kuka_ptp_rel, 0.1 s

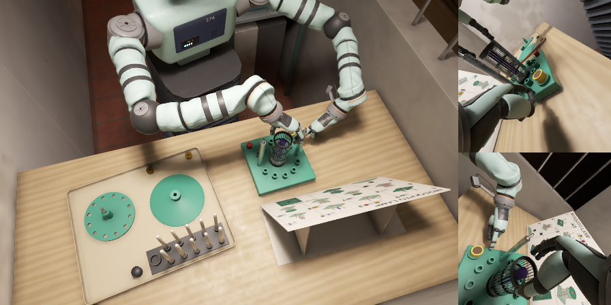R joints 94 34 -60 89 92 -82 58, 563 51 187, -1 1 -100, 76 65 0, 59, tips 13 2 105, 20 73 106, 5 73 106. L joints 59 59 -47 85 127 -76 -35, 546 204 35, 1 -5 -100, -14 99 -5, 0, tips 28 -65 80, 24 -92 102, 5 -34 54. Torso joints 189. Base. Camera 905 -325 1000, -41 22 -89, 49 87 -1

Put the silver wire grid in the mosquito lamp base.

R: PTP_REL {A1 0.05, A2 0.13, A3 0.07, A4 0.02, A5 0.17, A6 -0.08, A7 -0.06}
R: GRIP(70.1)
